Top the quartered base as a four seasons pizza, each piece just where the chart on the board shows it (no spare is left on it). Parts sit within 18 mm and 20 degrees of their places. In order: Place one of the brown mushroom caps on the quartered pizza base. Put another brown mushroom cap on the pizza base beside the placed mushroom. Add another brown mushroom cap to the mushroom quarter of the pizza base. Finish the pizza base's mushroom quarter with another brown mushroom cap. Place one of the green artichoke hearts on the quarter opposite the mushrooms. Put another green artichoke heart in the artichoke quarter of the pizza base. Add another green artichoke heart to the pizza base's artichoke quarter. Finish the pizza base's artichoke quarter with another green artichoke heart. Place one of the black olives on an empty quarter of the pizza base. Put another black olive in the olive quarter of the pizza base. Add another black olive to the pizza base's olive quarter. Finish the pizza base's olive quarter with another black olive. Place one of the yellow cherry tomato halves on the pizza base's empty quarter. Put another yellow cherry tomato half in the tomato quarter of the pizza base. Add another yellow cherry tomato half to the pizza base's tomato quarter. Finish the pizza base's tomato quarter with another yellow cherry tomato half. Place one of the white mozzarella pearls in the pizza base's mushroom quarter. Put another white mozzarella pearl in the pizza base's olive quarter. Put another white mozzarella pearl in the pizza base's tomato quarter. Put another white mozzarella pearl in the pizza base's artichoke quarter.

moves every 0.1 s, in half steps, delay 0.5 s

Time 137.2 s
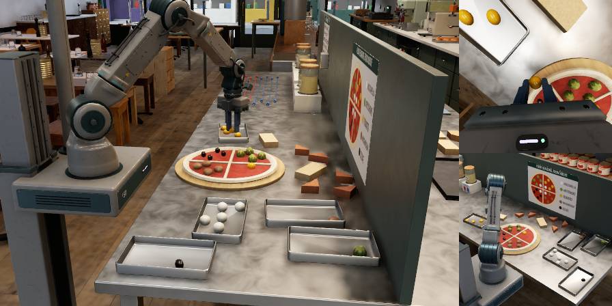C519 R501618650501600500576500436026e454510595

R505502387499534502500
R505502387500534500500
R503510389500532500500
R504520394500530500500
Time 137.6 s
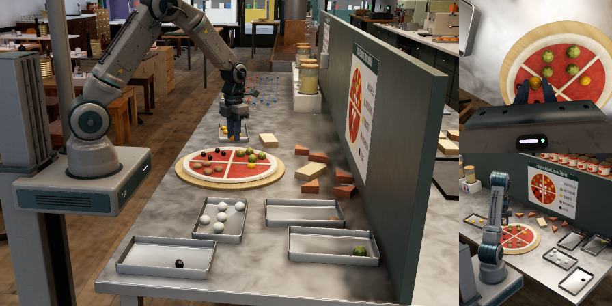C519 R501618626500600500558500419026e449502584

R504536420500524500500
R502548451497516501500
R500546478
R500534493
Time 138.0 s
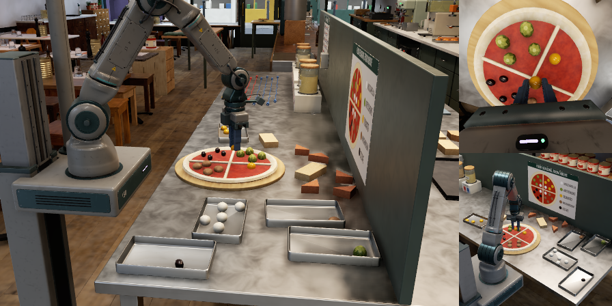C519 R502619602500600501537500407026e445498575

R500520500
R500512500
R500506500
R500502500
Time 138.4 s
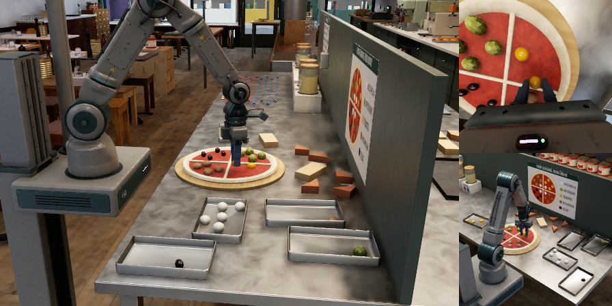C519 R503627587500600500522500402026e448499570

hold
hold
R500502500500500500510
R500502500500500500507
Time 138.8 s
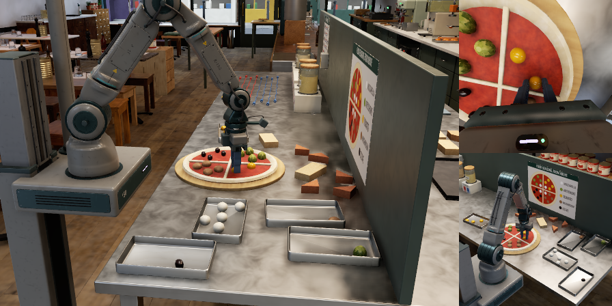C519 R503631587500600499522499402026e452501570

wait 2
R500488500
R500472500
R498452513
R496434534
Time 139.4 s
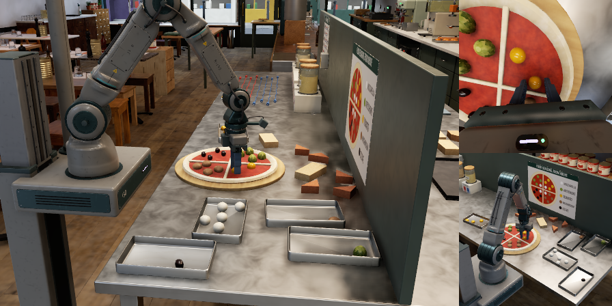C519 R503631587500600500522500402034e452502570

R494438562
R493458585
R493478602500500500507
R493490606
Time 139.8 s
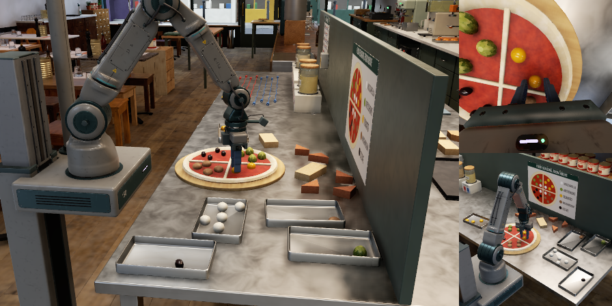C519 R503630587500600499522499402033e450500570

R493498606
R493502606
R492504608
R492504608
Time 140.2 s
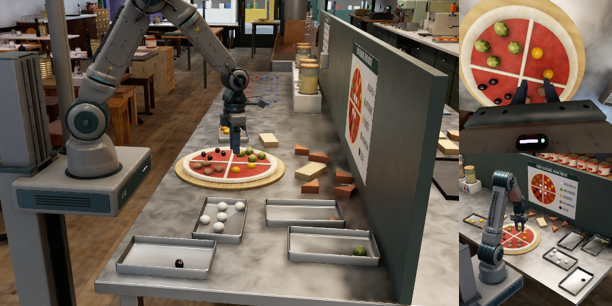C519 R502617598500600499522499402033e443497574

R493504606
R494504605
R493506606
R493506606
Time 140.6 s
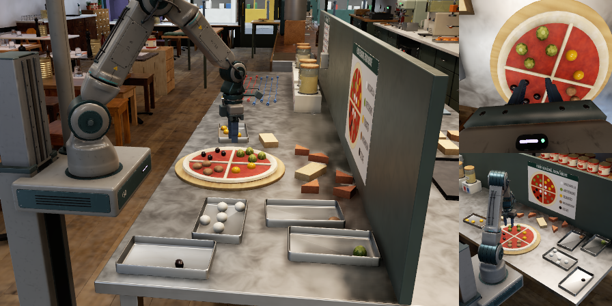C519 R501616621500600499522499402040e445499583

R493504606
R491502605
R491502605
R493502606503500499500
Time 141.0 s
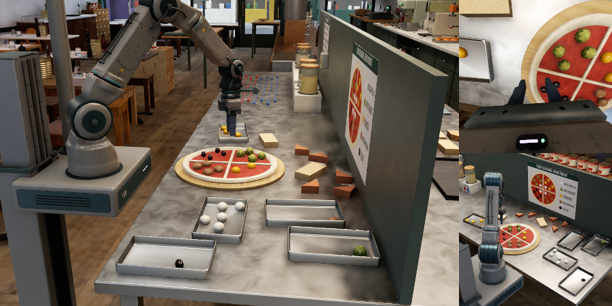C519 R499617644500600499522499402040e447505595

R493506606
R493510606
R493520599
R494538588
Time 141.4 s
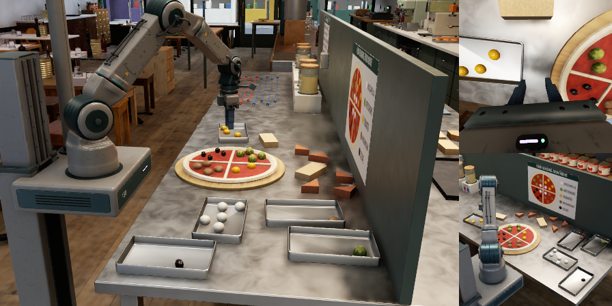C519 R498618664500600499522499402040e449513608

R495546564
R497544532
R500530510
hold
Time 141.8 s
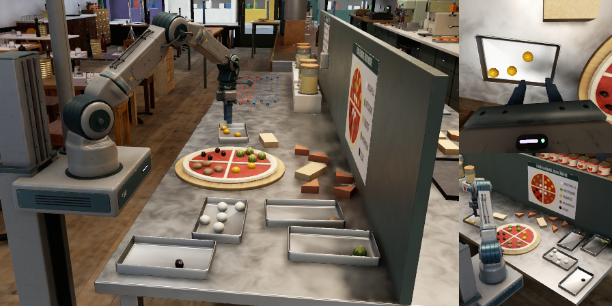C519 R496619689500600500522500402040e450526621

R500504500
hold
hold
hold
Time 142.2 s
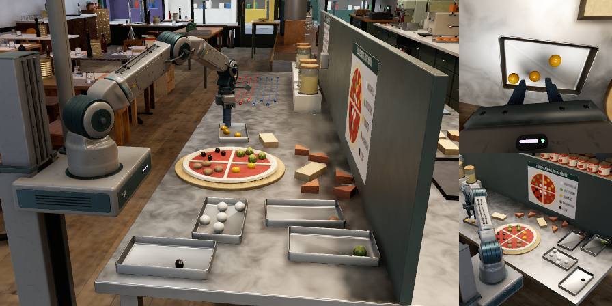C519 R495627703500600499522499402040e451540631

R498504499
R498508499
R498510499
R500510500
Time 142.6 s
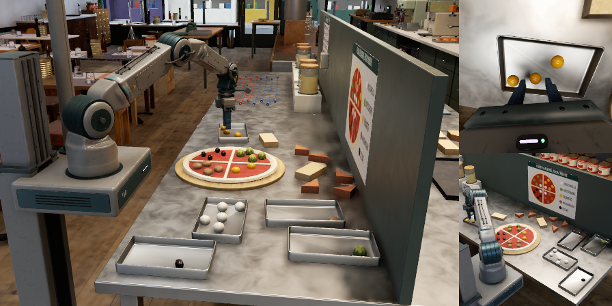C519 R495630703501600500522500402040e451541632

R500510500
R500510500
R500510500
R500510500
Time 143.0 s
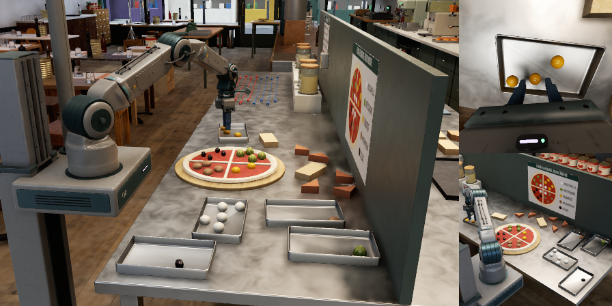C519 R495631703501600500522500402040e451541632

R500510500
hold
R498504499
R498502499500500500484
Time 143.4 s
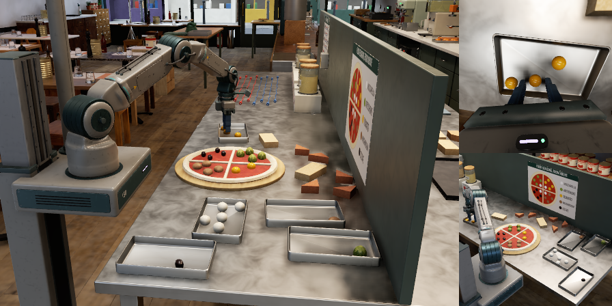C519 R495633703501600500522500402040e452542632

hold
hold
hold
hold
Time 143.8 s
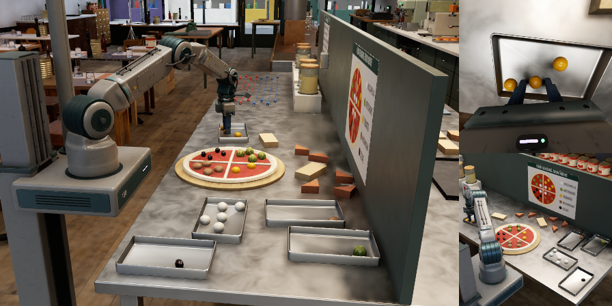C519 R495635703501600500522500402040e452543632

R501498498500500500497
hold
hold
R500500500
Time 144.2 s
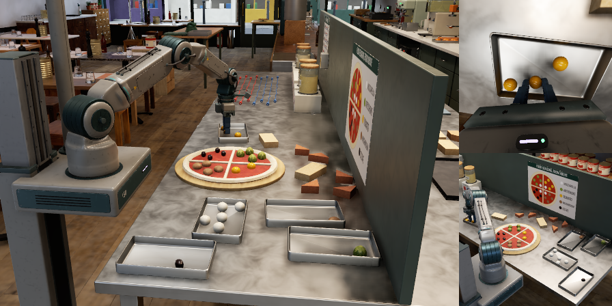C519 R494635703501600500522500402027e452543633

R500496500
R500480500
R501458496
R505436475500504500500
R511426449500508500500
R518440420500512500500
R524466400499514502500
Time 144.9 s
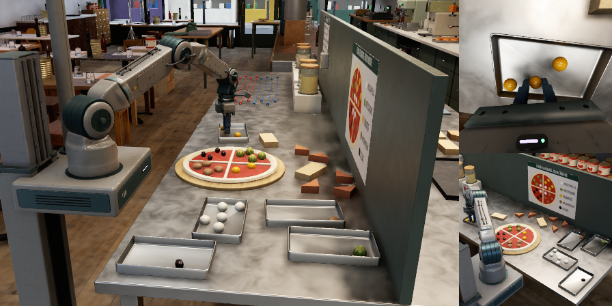C519 R495634703500600500522500402026e452543632

R526486392499516502500
R527494390500518500500
R525496389500518500500
R525498389499516502500
